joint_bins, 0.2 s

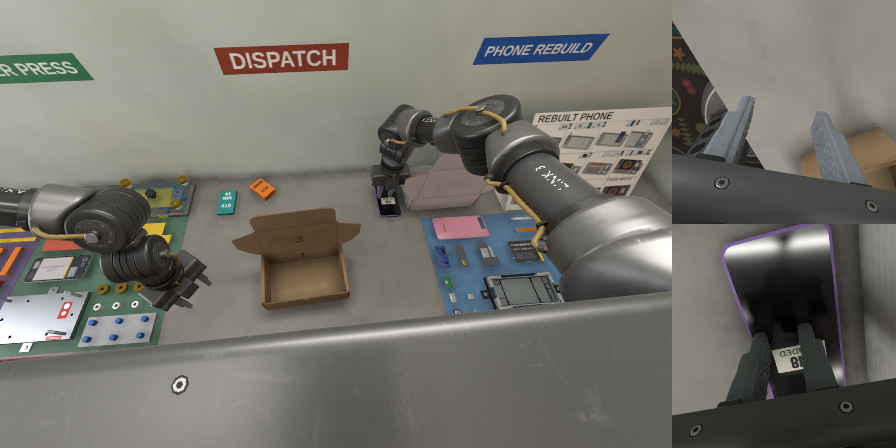R joints 76 9 -123 44 -55 13 -45, 624 -222 21, 0 0 -100, -3 -100 0, 25. L joints 86 47 -123 136 -65 -28 47, 312 305 121, 0 0 -100, 80 -60 0, 50. Torso joints 852. Base. Head -6 60. Camera 116 -6 731, 50 -5 -87, -10 -100 0

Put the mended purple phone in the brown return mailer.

126 118 127 118 126 132 129 59 128 129 128 127 128 129 126 117 128 128 128 128 128 128
